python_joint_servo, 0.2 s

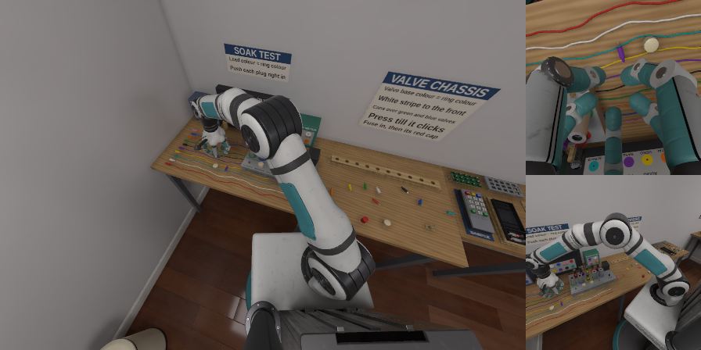R joints -37 44 75 0 61 34, 580 392 204, 1 0 -100, 100 6 1, 35, tips 0 -26 146, 24 -8 147, 15 20 147, -15 21 146, -24 -8 146. Torso joints 724. Base. Camera 13 188 857, 55 -1 -84, -2 -100 0
arm.servo_j([-0.645, 0.769, 1.304, -0.004, 1.059, 0.589])
arm.gripper.move(0.035)
arm.move_thumb(0.000, -0.026, 0.146)
arm.move_index(0.024, -0.008, 0.147)
arm.move_middle(0.015, 0.020, 0.147)
arm.move_ring(-0.015, 0.021, 0.146)
arm.move_little(-0.024, -0.008, 0.146)
torso.move(0.724)
base.move(0.000, 0.000, 0.000)

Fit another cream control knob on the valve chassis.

arm.servo_j([-0.614, 0.691, 1.453, -0.004, 0.990, 0.549])
arm.gripper.move(0.041)
arm.move_thumb(0.000, -0.029, 0.146)
arm.move_index(0.027, -0.009, 0.147)
arm.move_middle(0.017, 0.023, 0.147)
arm.move_ring(-0.017, 0.023, 0.146)
arm.move_little(-0.027, -0.009, 0.146)
